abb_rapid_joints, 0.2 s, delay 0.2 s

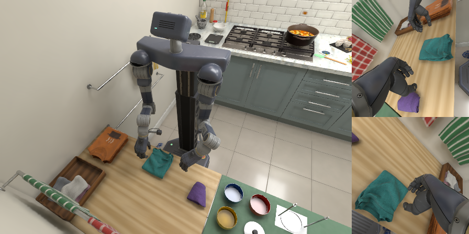R joints -17 11 -13 108 -8 -96 24, 400 -51 929, -21 -1 -98, 97 7 -21, 38, tips 15 20 124, 21 73 125, 4 74 125, -13 74 122, -28 76 109. L joints -8 7 34 115 34 -107 -62, 379 218 953, 0 0 -100, -65 76 0, 27, tips 15 -26 124, 21 -68 125, 4 -68 125, -12 -68 122, -28 -71 109. Torso joints 672. Base. Camera 813 411 1899, -58 -33 -75, -44 90 -6
T_ROB_R: MoveAbsJ [-17.2,10.6,-12.7,108.4,-8.1,-96.0,23.7], vmax, fine, tool0;
T_ROB_R: g_MoveTo 38.0;
T_ROB_R: Set_thumb [15.0,20.5,124.3];
T_ROB_R: Set_index [21.0,73.4,125.2];
T_ROB_R: Set_middle [4.3,73.6,125.4];
T_ROB_R: Set_ring [-12.7,73.5,121.9];
T_ROB_R: Set_little [-27.9,76.1,109.2];
T_ROB_L: MoveAbsJ [-8.1,6.6,34.3,114.7,33.9,-106.9,-62.0], vmax, fine, tool0;
T_ROB_L: g_MoveTo 27.3;
T_ROB_L: Set_thumb [15.1,-26.0,124.2];
T_ROB_L: Set_index [21.2,-68.4,125.1];
T_ROB_L: Set_middle [4.2,-68.2,125.0];
T_ROB_L: Set_ring [-12.4,-68.4,121.8];
T_ROB_L: Set_little [-27.6,-70.6,109.3];
Set_torso [672.0];
Set_base [0.0,0.0,0.0];

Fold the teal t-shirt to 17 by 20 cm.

T_ROB_R: MoveAbsJ [-18.8,17.1,-12.4,94.9,-6.1,-93.7,28.7], vmax, fine, tool0;
T_ROB_R: g_MoveTo 41.7;
T_ROB_R: Set_thumb [15.1,18.3,124.2];
T_ROB_R: Set_index [21.0,75.2,125.1];
T_ROB_R: Set_middle [4.3,75.3,125.4];
T_ROB_R: Set_ring [-12.7,75.2,121.9];
T_ROB_R: Set_little [-27.8,77.7,109.1];
T_ROB_L: MoveAbsJ [-8.2,6.6,34.3,114.8,33.9,-106.9,-62.0], vmax, fine, tool0;
T_ROB_L: g_MoveTo 27.1;
T_ROB_L: Set_thumb [15.1,-25.6,124.1];
T_ROB_L: Set_index [21.3,-68.7,125.0];
T_ROB_L: Set_middle [4.3,-68.9,125.1];
T_ROB_L: Set_ring [-12.4,-68.1,122.0];
T_ROB_L: Set_little [-27.5,-70.5,109.0];
Set_base [0.1,0.0,0.0];
